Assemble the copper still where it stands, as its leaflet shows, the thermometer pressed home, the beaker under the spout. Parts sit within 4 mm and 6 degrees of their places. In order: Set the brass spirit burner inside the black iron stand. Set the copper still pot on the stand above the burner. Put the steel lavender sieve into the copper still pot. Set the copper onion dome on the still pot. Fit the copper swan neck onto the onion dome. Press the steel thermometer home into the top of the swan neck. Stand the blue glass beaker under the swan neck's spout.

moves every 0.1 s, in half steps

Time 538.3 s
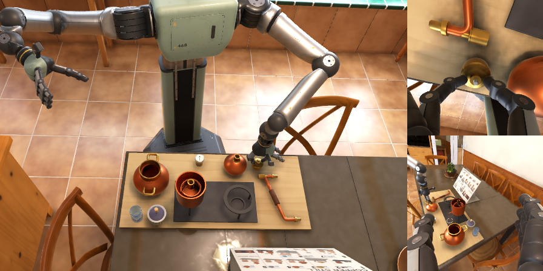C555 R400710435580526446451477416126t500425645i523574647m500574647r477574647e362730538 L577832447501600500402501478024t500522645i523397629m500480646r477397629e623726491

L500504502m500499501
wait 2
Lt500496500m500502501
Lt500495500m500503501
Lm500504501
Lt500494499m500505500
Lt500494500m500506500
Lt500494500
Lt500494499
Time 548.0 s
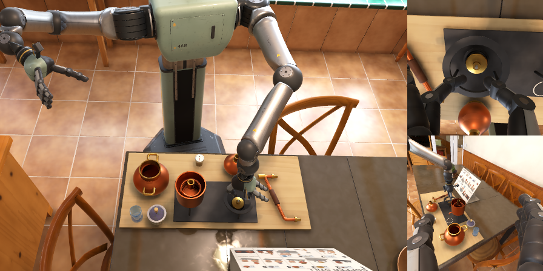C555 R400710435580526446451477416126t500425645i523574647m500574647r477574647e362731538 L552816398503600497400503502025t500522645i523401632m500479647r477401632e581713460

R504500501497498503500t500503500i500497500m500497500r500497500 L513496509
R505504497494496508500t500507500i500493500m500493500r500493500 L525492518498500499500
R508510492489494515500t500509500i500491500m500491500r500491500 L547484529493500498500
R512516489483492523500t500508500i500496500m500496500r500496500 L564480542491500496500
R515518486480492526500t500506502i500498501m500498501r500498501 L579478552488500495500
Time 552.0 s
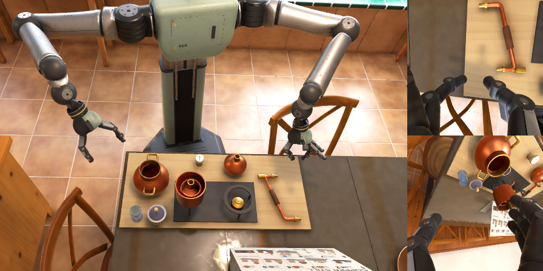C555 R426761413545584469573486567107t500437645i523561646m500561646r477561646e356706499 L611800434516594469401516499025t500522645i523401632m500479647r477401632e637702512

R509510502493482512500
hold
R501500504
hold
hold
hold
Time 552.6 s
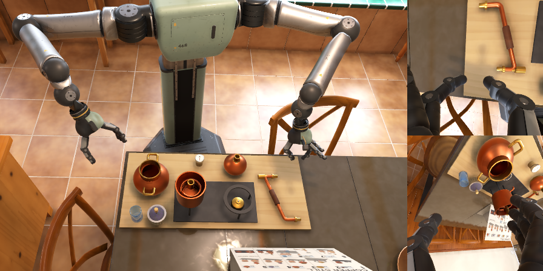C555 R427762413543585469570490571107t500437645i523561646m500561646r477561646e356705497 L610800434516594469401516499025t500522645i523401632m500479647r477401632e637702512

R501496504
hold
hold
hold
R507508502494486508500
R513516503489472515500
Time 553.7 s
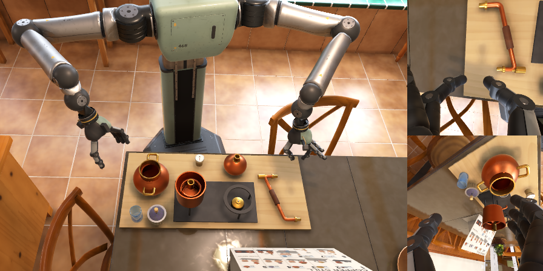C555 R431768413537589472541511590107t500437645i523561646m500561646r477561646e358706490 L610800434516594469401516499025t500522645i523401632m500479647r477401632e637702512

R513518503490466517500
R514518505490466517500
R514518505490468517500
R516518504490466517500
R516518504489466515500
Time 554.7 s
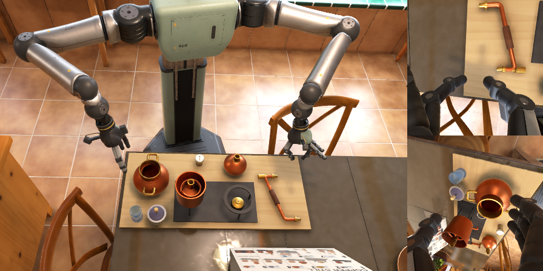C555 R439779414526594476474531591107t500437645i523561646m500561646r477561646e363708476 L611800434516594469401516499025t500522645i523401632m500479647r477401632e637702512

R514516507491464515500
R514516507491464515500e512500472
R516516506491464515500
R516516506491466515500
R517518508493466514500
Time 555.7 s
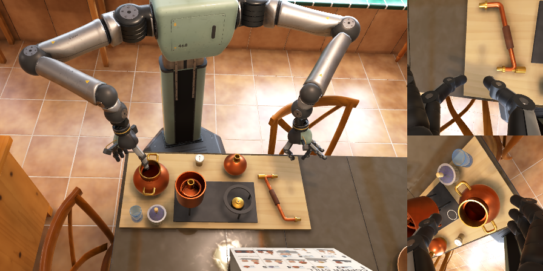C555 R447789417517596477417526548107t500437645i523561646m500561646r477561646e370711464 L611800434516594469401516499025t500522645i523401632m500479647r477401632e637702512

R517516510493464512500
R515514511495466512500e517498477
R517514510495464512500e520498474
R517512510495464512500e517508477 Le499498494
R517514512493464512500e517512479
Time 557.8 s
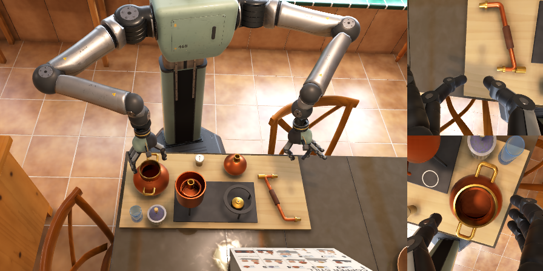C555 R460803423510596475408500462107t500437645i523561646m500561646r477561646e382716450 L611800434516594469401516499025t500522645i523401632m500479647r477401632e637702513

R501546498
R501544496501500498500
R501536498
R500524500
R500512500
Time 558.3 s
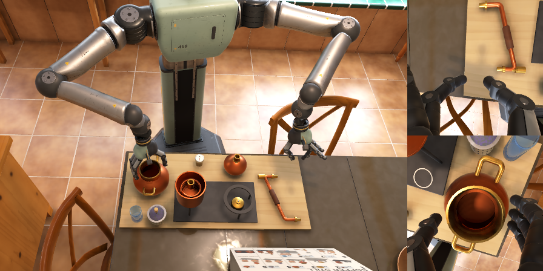C555 R460812422511597476407501462107t500437645i523561646m500561646r477561646e383721450 L611800434516594469401516499025t500522645i523401632m500479647r477401632e637702513

R500504502
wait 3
Rt500504500i500496500m500496500r500496500
Rt500506500i500494500m500494500r500494500
hold
Ri500494500m500494500r500494500
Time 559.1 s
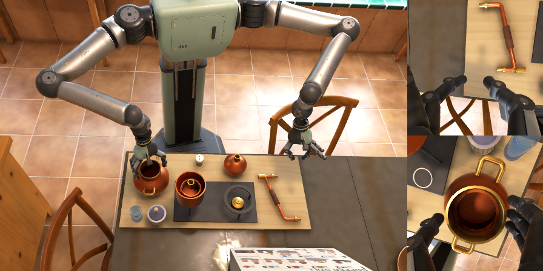C555 R460813422511596476408501462098t500441645i523556646m500556646r477556646e383721450 L611800434516594469401516499025t500522645i523401632m500479647r477401632e637702513

Rt500502500i500494500m500494500r500494500
Rt500502500i500494500m500494500r500494500
Rt500503500i500494500m500494500r500494500
Rt500504500i500494500m500494500r500494500
Rt500505500i500494500m500499500r500494500
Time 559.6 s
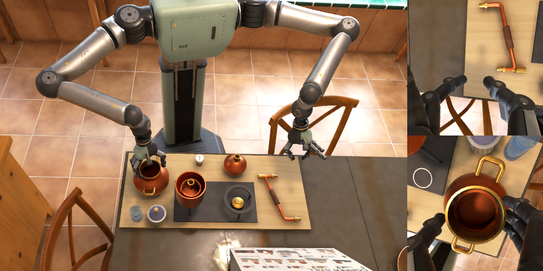C555 R460813422511596476407501462088t500444645i523548646m500550646r477548646e383721450 L611800434516594469401516499025t500522645i523401632m500479647r477401632e637702513

Rt500505500i500494500r500494500
Rt500505500i500499500r500495500
Rt500505500r500495500
Rt500505500r500495500
Rt500501500m500499500r500499500
Rt500511500i500493500m500493500r500494500
Rt500522498i500487500m500487500r500488499
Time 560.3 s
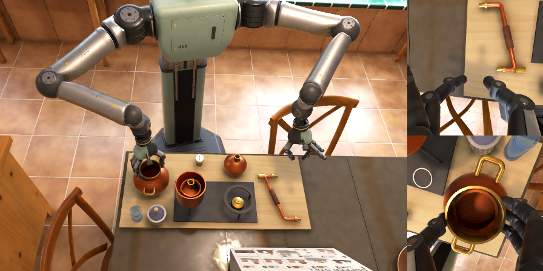C555 R460813422511596476408501462080t500452645i523545646m500549646r477541646e383721450 L611800434516594469401516499025t500522645i523401632m500479647r477401632e637702513

Rt500531496i500483499m500483500r500483499
Rm500483500r500484498
R499494502t500531495i500482498m500482499r500483498
R499486502t500530495
R502466500
R504444499
R508418500e508462490
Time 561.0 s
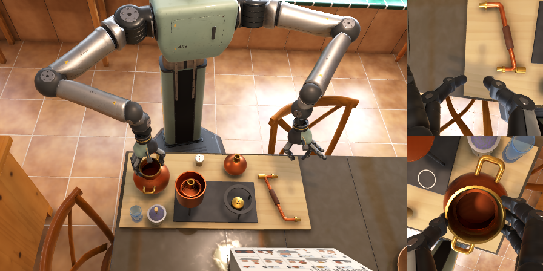C555 R461807422511596476408501462078t500452645i523544646m500548646r477540647e383719450 L611800434516594469401516499025t500522645i523401632m500479647r477401632e637702513

R514402499e512434481
R519392495e521416476
R519386495e526404481
R522382497e526394489
R520388497e527394499
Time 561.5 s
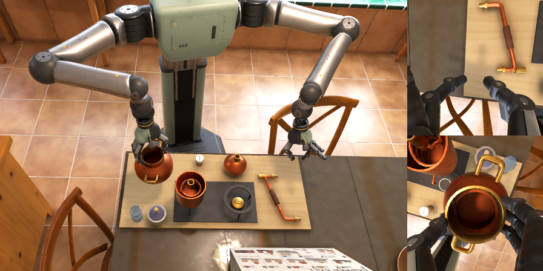C555 R466779421512596476408502462078t500452645i523544646m500548646r477540647e387697446 L611800434516594469401516499025t500522645i523401632m500479647r477401632e637701512

R522386497e529392507
R525388494e531390515
R537404491e545396513
R554424486e563406505
R572452484e580432488
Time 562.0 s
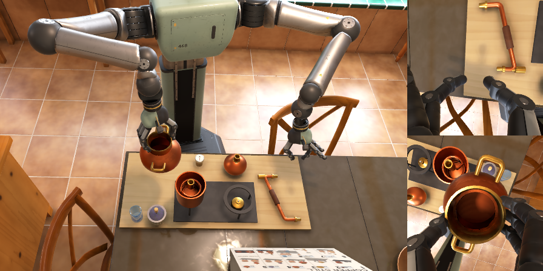C555 R475754418512597477408502461078t500452645i523544646m500548646r477540647e397669449 L611800434516594469401516499025t500522645i523401632m500479647r477401632e637701512

R593474477498498500500e597458469
R605490474e610476462
R609496475e611486464
R608496477e612492472
R606494477e610498478
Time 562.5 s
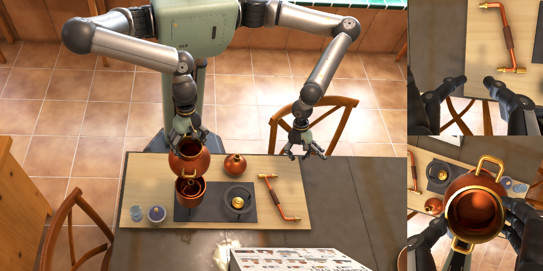C555 R503751411511597477408501461078t500452645i523544646m500548646r477540647e425662441 L611800434516594469401516499025t500522645i523401632m500479647r477401632e637701512

R604500478e607506483
R599512477e606514486
R590530479498498499500
R578550480
R570568482
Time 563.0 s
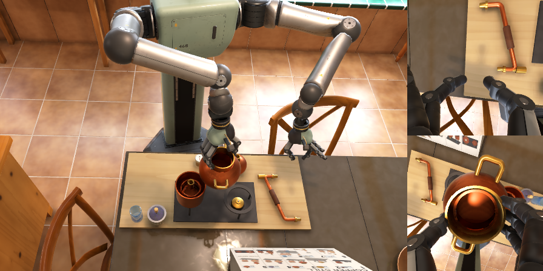C555 R530758405511597477408501460078t500452645i523544646m500548646r477540647e452667437 L611800434516594469401516499025t500522645i523401632m500479647r477401632e637701513

R564578484
R563582486e576570489
R560580485498498499500
R552576487
R541566490
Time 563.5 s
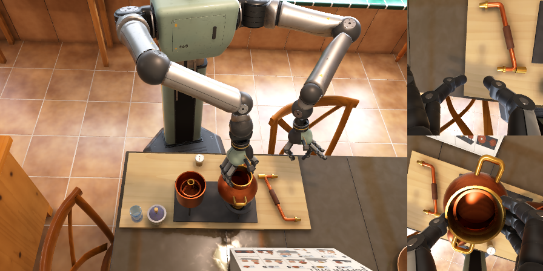C555 R546779401512597477409501459078t500452645i523544646m500548646r477540647e472683435 L611800434516594469401516499025t500522645i523401632m500479647r477401632e637701513

R525550494
R510532498
R500514500
hold
R494496501500500500500
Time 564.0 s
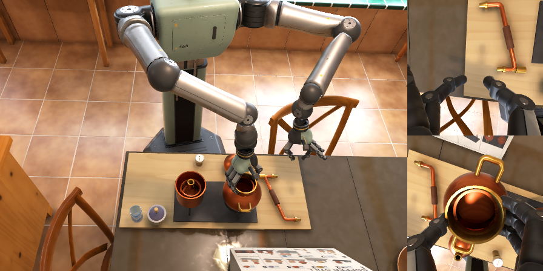C555 R552790399512596476409501459078t500452645i523544646m500548646r477540647e477690436 L611800434516594469401516499025t500522645i523401632m500479647r477401632e637701512

hold
hold
hold
hold
R495494503
hold
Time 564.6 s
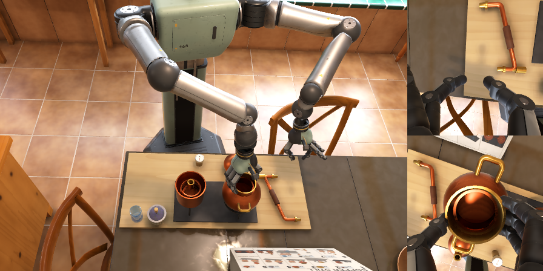C555 R552790399512597477409501459078t500452645i523544646m500548646r477540647e477690436 L611800434516594469401516499025t500522645i523401632m500479647r477401632e637701513

hold
R496494501
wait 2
R497498503
R499504504
R499514504502498500500
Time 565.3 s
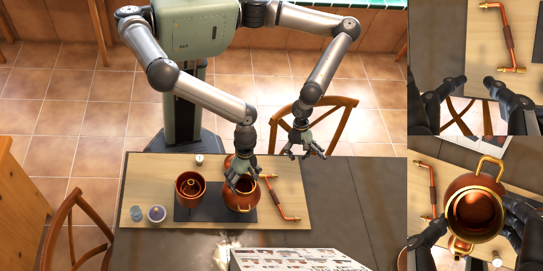C555 R552791399512597477409501459078t500452645i523544646m500548646r477540647e477691435 L611800434516594469401516499025t500522645i523401632m500479647r477401632e637701512

R499520504
R497522505
R499518504
R499512502
R496506501
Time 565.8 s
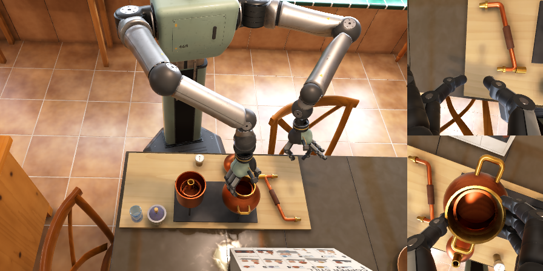C555 R552797400512597478409502459078t500452645i523544646m500548646r477540647e479695435 L611800434516594469401516499025t500522645i523401632m500479647r477401632e637701512

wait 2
R497496503
hold
R497498503t500523497i500487499m500486499r500487498
Rt500508500i500495500m500495500r500496500
Rt500499500i500501500m500501500r500501500
hold
Ri500501500m500501500r500501500
Rt500499500m500501500r500501500
Rt500498500i500503500m500503500r500503500
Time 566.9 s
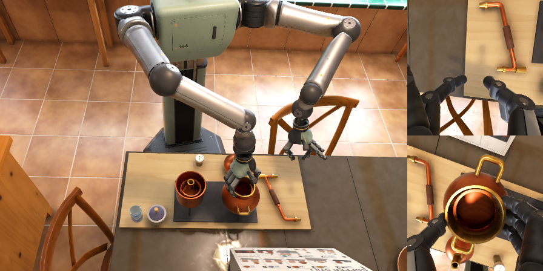C555 R552798399512597478409502459084t500450645i523547647m500551646r477543647e479695435 L611800434516594469401516499025t500522645i523401632m500479647r477401632e637701512

Rt500494500i500508500m500506500r500509500
Rt500491500i500511500m500509500r500514500
Rt500489500i500511500m500510500r500515500
Rt500491500i500508500
Rt500495500
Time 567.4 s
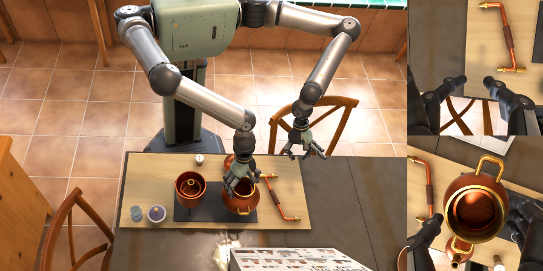C555 R552798400512597478409502459106t500439645i523560647m500562647r477559647e479695435 L611800434516594469401516499025t500522645i523401632m500479647r477401632e637701512

Rm500501500
Rm500499500
hold
Rr500501500
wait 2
R499488502t500504500i500497500m500496500r500497500
R496476501t500507500i500494500m500493500r500493500
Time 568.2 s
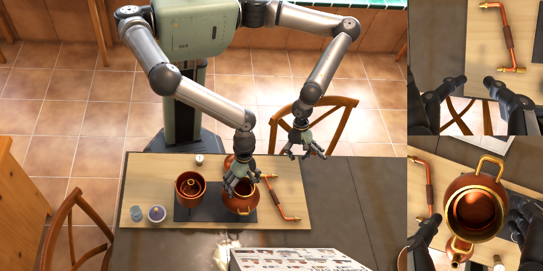C555 R552797400512597478409502459105t500438645i523560647m500561647r477560647e479695435 L611800434516594469401516499025t500522645i523401632m500479647r477401632e637701512

R488462501t500510500i500491500m500490500r500490500
R477450500t500510500i500489500m500489500r500489500
R453444495500502500500i500489500m500489500r500489500
R429446489500506500500t500506500i500489500m500489500r500489500
R410454488500506500500t500506500i500489500m500489500r500489500
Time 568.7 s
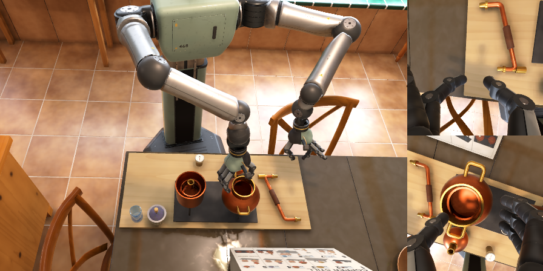C555 R543785398512597477408502460078t500449645i523545647m500545646r477545647e468685433 L611800434516594469401516499025t500522645i523401632m500479647r477401632e637701512

R397460485500506500500t500507500i500488500m500489500r500489500
R393472484498506500500t500508500i500488500m500488500r500488500
R391480484498506499500t500509500i500488500m500489500r500489500
R387490485500506500500t500509500i500495500m500495500r500495500
R386496483500506500500t500510500i500496500m500496500r500496500
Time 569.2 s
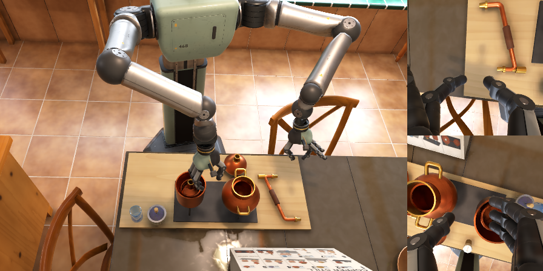C555 R514778393511596475406502466053t500459645i523529647m500530647r477529647e441679431 L611800434516594469401516499025t500522645i523401632m500479647r477401632e637701513

R389500485498506500500t500511500e411494508
R386498483498506500500t500503499i500497499r500497499e411494514
R389498485500506500500t500511497i500493498m500493498r500493498e412500518
R388500483500506498500t500503500i500499500m500499500r500499500e411506522
R397508485498506499500t500503500i500499500m500499500r500499500e417522521
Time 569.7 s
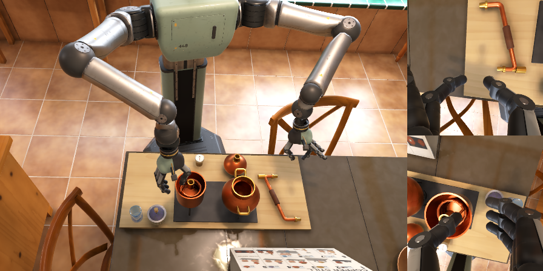C555 R484778388510596473404502471036t500471644i523524646m500525646r477524646e415678435 L611800434516594469401516499025t500522645i523401632m500479647r477401632e637701513

R410522488498506500500i500503501m500502501r500503501e428540516
R434546492498506500500e454548505
R460570496498506500500e480550495
R484588500498506500500m500501500e495566487
R494600501498506500500
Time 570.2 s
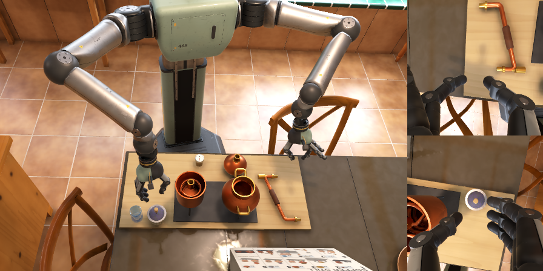C555 R469793386509595471403501476038t500471644i523527647m500526647r477527647e403692437 L611800434516594469401516499025t500522645i523401632m500479647r477401632e637701512

R500586502498506499500
R499566504
R499536504
hold
hold
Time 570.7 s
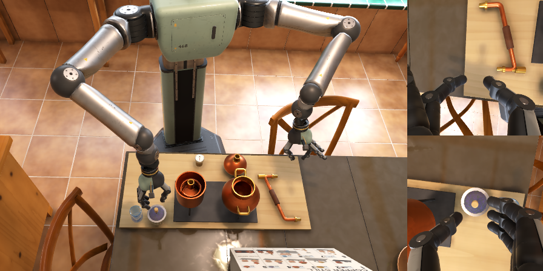C555 R469808386508595470402502479039t500471644i523527647m500527647r477527647e405700434 L611800434516594469401516499025t500522645i523401632m500479647r477401632e637701513

R499498502
hold
hold
hold
R500498502
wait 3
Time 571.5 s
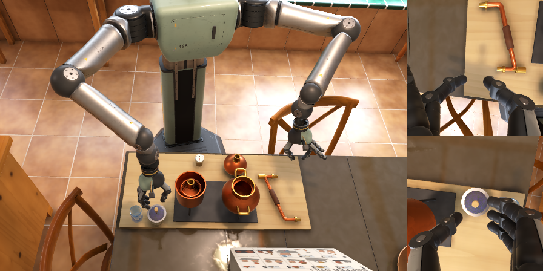C555 R469808386508595470402502479039t500471644i523527647m500527647r477527647e405700434 L611800434516594469401516499025t500522645i523401632m500479647r477401632e637701513

R500508500
R501518498498500500500
R500532494
R500540494498500500500
R500540494
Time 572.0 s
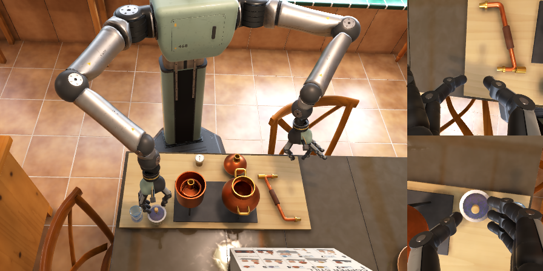C555 R470816384508595469402501479039t500471644i523527647m500527647r477527647e407704433 L611800434516594469401516499025t500522645i523401632m500479647r477401632e637701513

R501534496
R500522498
R498510500
hold
R499500502
hold
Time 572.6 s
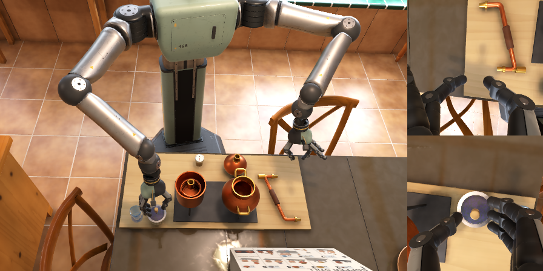C555 R470820383508595469402501479039t500471644i523527647m500527647r477527647e409708432 L611800434516594469401516499025t500522645i523401632m500479647r477401632e637701513

hold
R500500500
R500500498
hold
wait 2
Rt500506501i500496501m500496501r500496501
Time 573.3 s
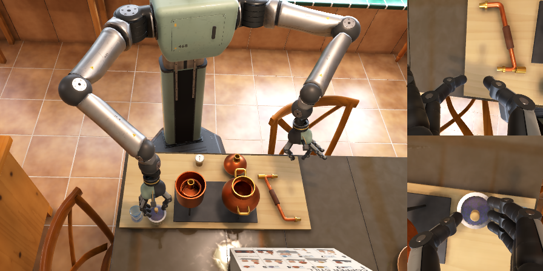C555 R470820383508595469402501479038t500471645i523527647m500527647r477527647e409708432 L611800434516594469401516499025t500522645i523401632m500479647r477401632e637701513

Rm500492498
Rt500506501m500492498r500496501
Rt500508500i500495500m500492498r500495500
Rt500508500i500495500m500492498r500494500
Rt500508499i500494499m500492497r500494499
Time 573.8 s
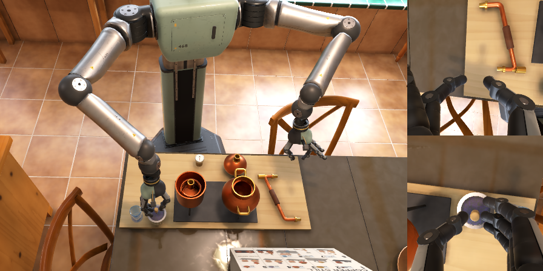C555 R470820383508595469402501479016t500481645i523520648m500515644r477519648e409708432 L611800434516594469401516499025t500522645i523401632m500479647r477401632e637701513

Ri500494499m500492497r500494499
Rt500503500i500494499m500492497r500494499
Rt500504500m500492497
Rt500506499r500498500
Rt500508498
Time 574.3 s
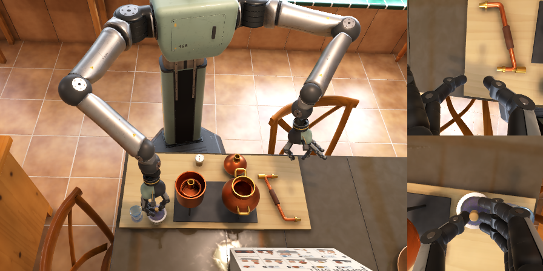C555 R470820383508595469402501479011t500484646i523514646m500512643r477513647e409708432 L611800434516594469401516499025t500522645i523401632m500479647r477401632e637701513

Rt500510497
Rt500510496
R500490502t500510496
R500478502
R504458499
